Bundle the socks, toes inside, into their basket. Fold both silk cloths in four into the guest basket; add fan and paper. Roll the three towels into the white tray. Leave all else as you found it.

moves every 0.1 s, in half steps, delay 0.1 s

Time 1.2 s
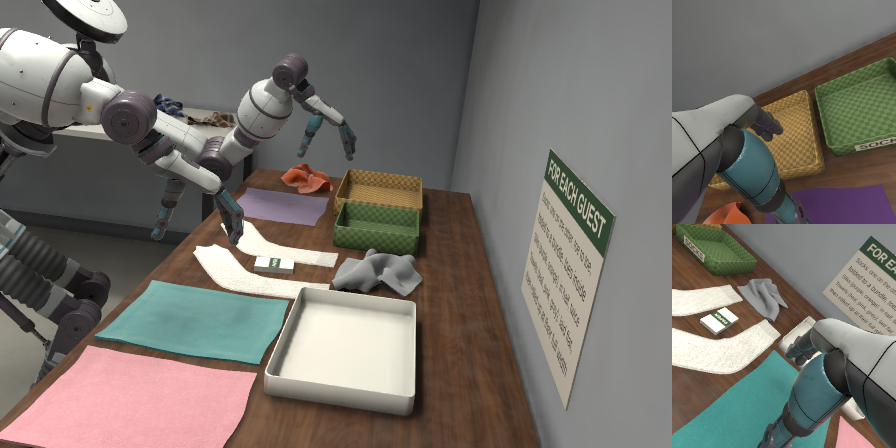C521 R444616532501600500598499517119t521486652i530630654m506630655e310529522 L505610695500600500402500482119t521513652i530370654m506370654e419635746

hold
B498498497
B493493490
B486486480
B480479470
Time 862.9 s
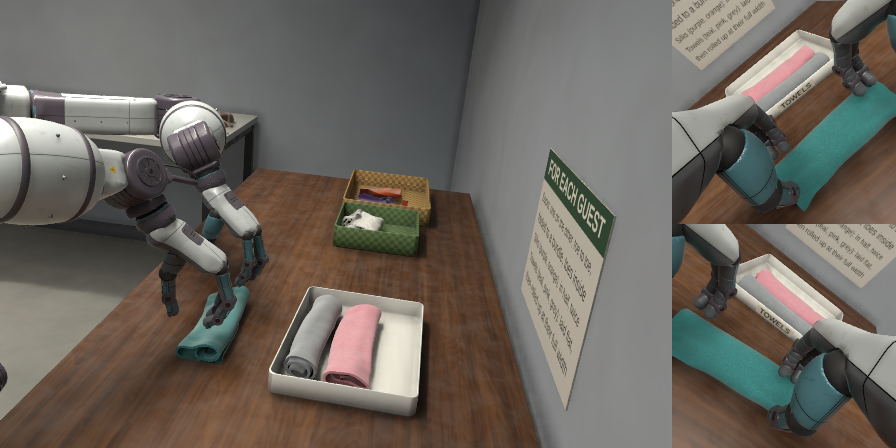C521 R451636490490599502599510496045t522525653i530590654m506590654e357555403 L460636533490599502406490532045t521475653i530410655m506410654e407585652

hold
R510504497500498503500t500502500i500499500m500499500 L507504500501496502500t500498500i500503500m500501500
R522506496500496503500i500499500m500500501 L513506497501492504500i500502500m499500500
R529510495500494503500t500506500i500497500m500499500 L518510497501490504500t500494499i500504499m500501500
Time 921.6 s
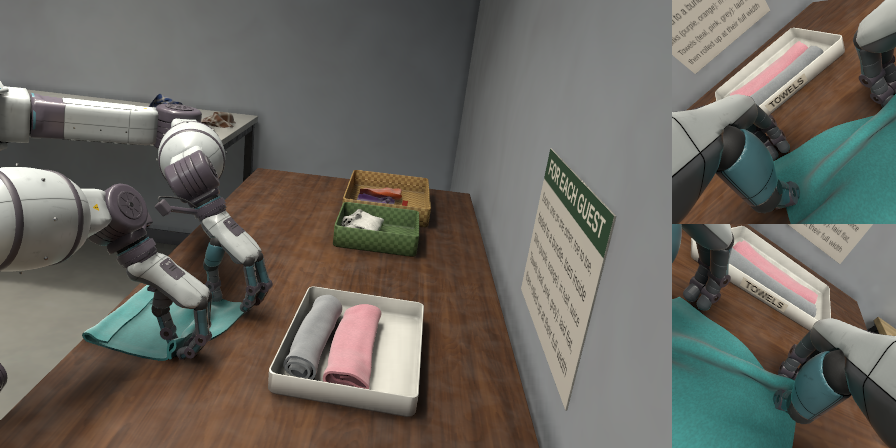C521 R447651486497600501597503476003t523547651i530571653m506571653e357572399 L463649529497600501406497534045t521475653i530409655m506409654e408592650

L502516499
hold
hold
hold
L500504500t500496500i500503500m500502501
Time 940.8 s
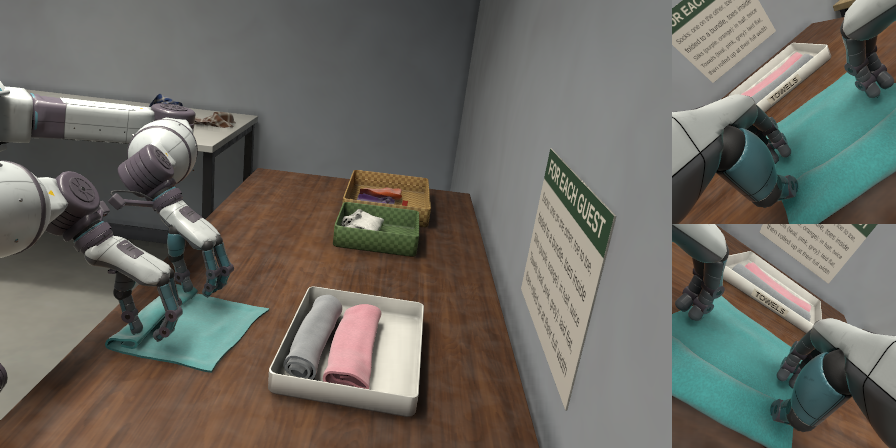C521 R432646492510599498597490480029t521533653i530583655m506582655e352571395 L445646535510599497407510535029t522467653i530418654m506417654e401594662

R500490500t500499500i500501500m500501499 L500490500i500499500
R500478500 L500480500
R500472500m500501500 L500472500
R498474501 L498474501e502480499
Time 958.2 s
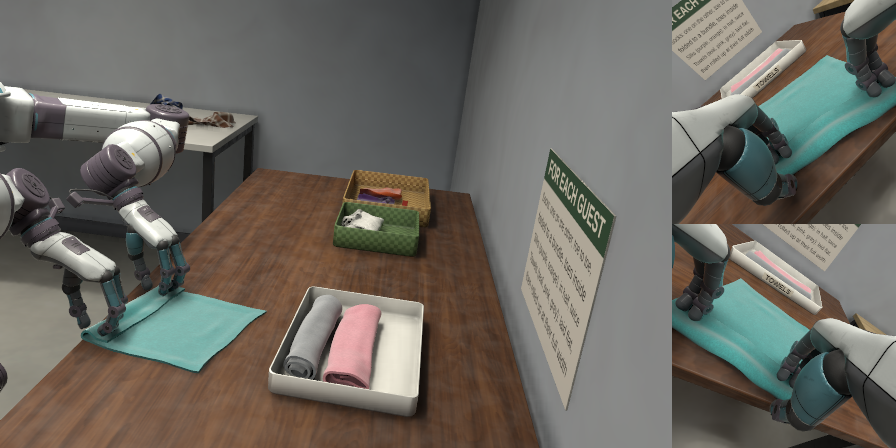C521 R407650498508600497596491474025t522535653i530581654m506581654e354571397 L422650541509600497409509541022t522463653i530421655m506420654e395597670

Rt500504500i500496500m500495500 Lt500496500i500507499m500505500
Ri500496500m500495500 Lt500496500i500506500
Rt500504500i500496500m500495500 Lt500496500i500505500m500505500
Rt500504500i500496500m500495500 Lt500495500i500505500m500505500
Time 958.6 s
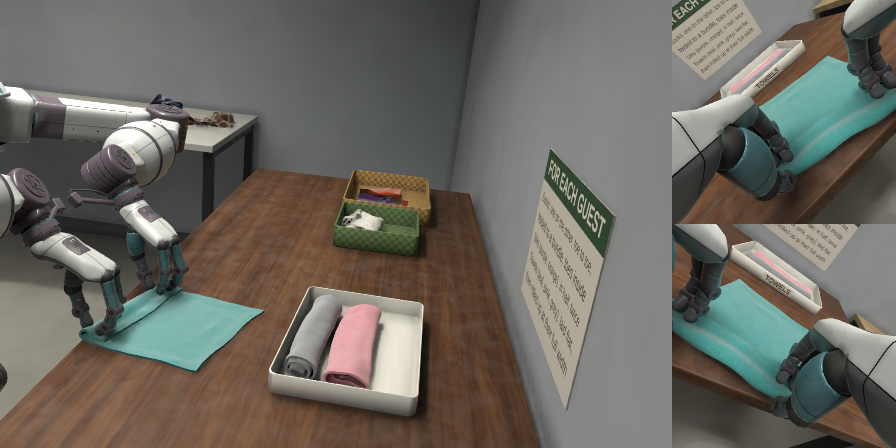C521 R407649498508600497596491474017t522539653i530577654m506576655e354571397 L422650541509600497409509541013t522459653i530427655m506425654e395597670

Ri500496500m500495500 Li500506500m500505500
Rt500504500i500495500m500494500 Lt499495500i500506500m500505500
Rt500504500i500495500m500494500 Lt499495500i500506500m500505500
Rt499504500i500495500m500494499 Lt499494500i500507499m500505500
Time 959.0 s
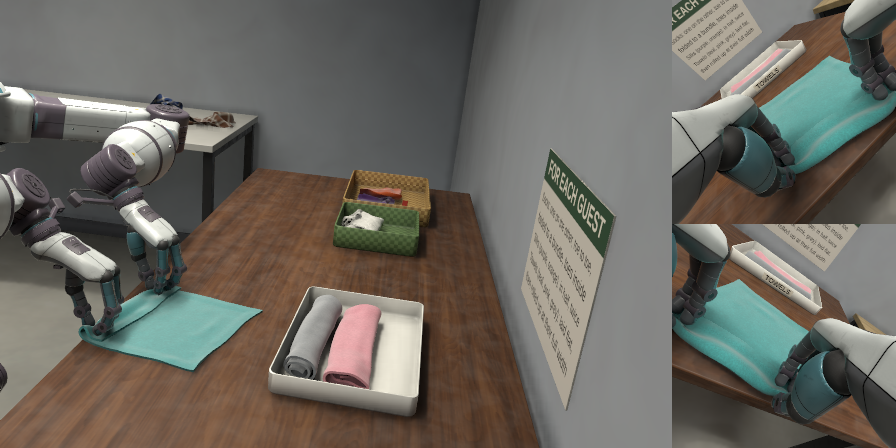C521 R407649498508600497596491474007t522543653i530571655m506570655e354571397 L422650541509600497409509541003t521455654i530433656m506431655e395597670

Rt499505500i500495500m500493499 Lt500493499m500506499
Rt499505500i500494500m500493499 Lt500496499i499506498m500506499
Rt500506500i500494500 Lt500497499i499504499m500506500
Rt500504499i500493499m500495499 Lt500493498i499505498m500500499
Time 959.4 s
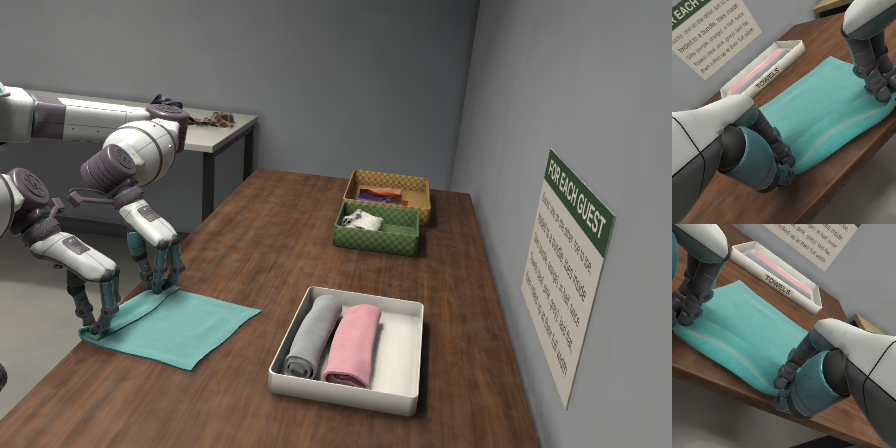C521 R407649498508600497596491474001t521544655i530567656m505564655e354571397 L422650541509600497409509541000t521455654i530435655m506436655e395597670

Rt501507498i500495498m501497499 Lt501488497i500508498m500501499
Rt501513496i499492497m501495498 Lt502482495i499511496m500502498
Rt502519495i499489496m501494497 Lt502481494i499512495m500504498
Rt502519494i499488496m500493497
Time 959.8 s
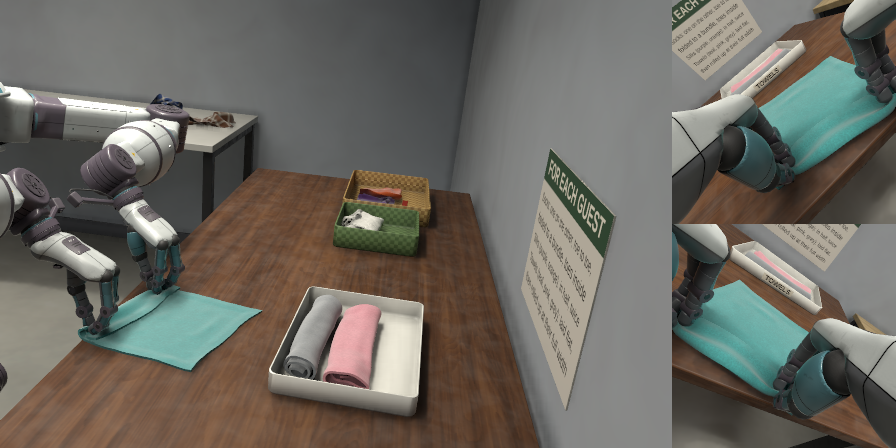C521 R407649498508600497596491474000t520546654i530566656m506563655e354571397 L422650541509600497409509541000t521453654i530435655m506436654e395597670

hold
hold
L503500500
R503500500
R504500499
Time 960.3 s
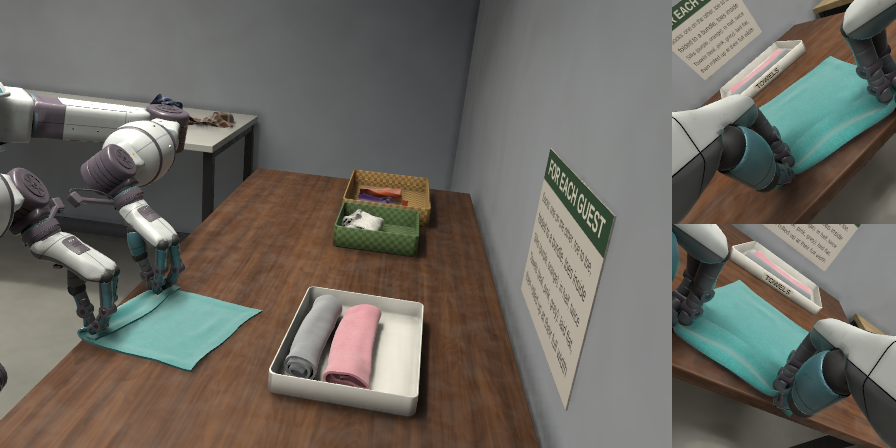C521 R407649498508600497596491474000t520546654i530566656m505562655e354571397 L422650541509600497409509541000t521452654i530435655m505436654e395597670

L503502500
L504502499
R502502499
L502500499
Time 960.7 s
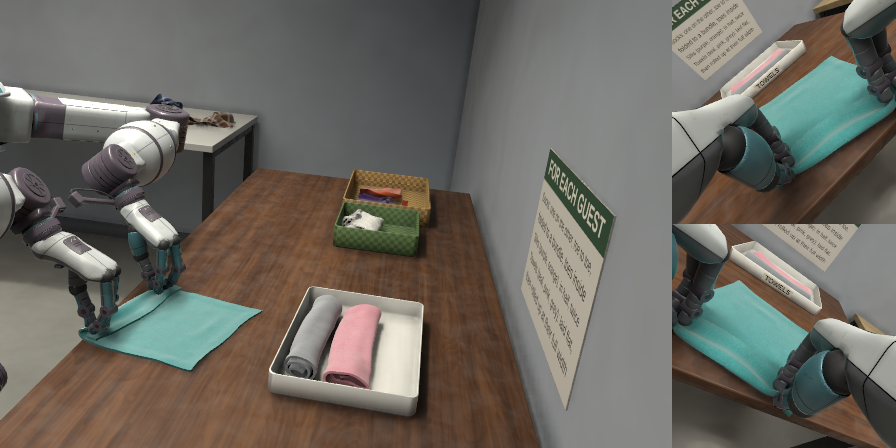C521 R407649498508600497596491474000t520546654i530566656m505562655e354571397 L423650541509600497409509541000t521452654i530435655m505436654e395597670

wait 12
R502500499 L502502499
hold
hold
R500502500 L501502502
hold
hold
R506490498504502512500 L506490498504502512500
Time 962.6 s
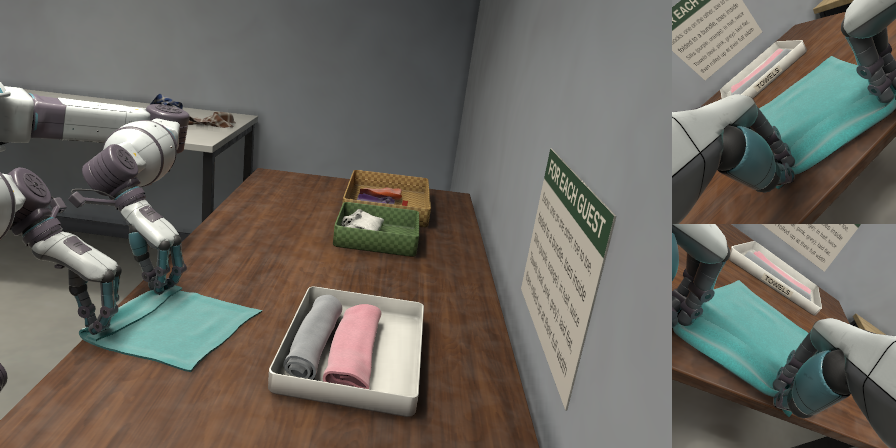C521 R407649498508600497596491474000t520546654i530566656m505562655e354571397 L423650541509600497409509541000t521452654i530435655m505436654e395597670

R512478496509502521500 L510478497507502522500
R514474495510500523500 L514474495508500524500
R514480495507500520500 L512478496506500521500
R514482495508500517500 L512482496505500516500
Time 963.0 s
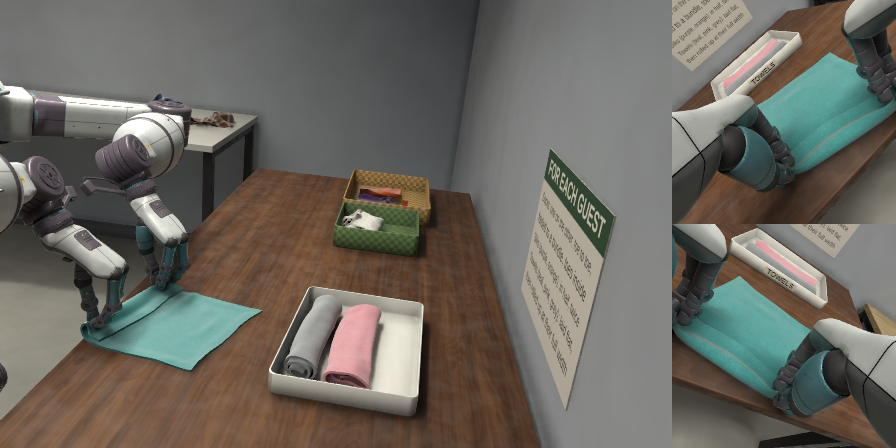C521 R409645497494600502596506473000t520546654i530565656m505561655e351568395 L425646540494600502409494542000t521452654i530435655m505436654e398593667

R514484495508500517500 L515482496505500516500e513478485
R515486493511500517500 L517486492505500519500e515478481
R520486493511500517500 L520488493504500522500
R521488491512500519500 L522488493503500523500
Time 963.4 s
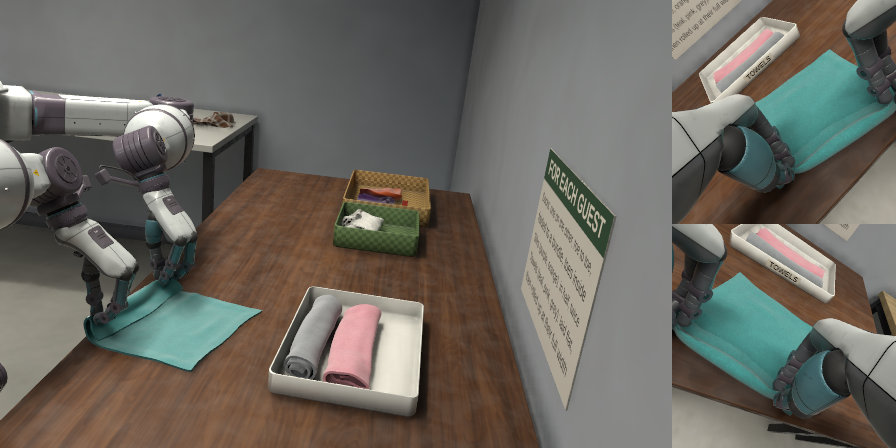C521 R412642497482598509595520474000t520546654i530565656m505561655e349567394 L427643539481598505411480541000t521452654i530435655m506436654e401589663

R521490491512498519500e492494493 L521490494501500522500
R514494495 L513494497
L504498499501500504500
Li500510497
